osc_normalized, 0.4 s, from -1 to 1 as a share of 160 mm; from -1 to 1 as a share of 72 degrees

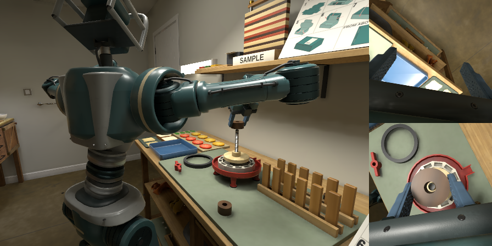R 488 -262 278, 34 36 -87, 72 -69 0, 57. L 302 359 353, 0 0 -100, 0 100 0, 110. Base. Camera -351 -561 461, 80 56 -20, 57 -82 -2

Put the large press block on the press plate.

[0.002, -0.001, -0.160, 0.000, 0.000, 0.000, 0.14, 0.000, 0.000, 0.000, 0.000, 0.000, 0.000, -1.00, 0.000, 0.000, 0.000]
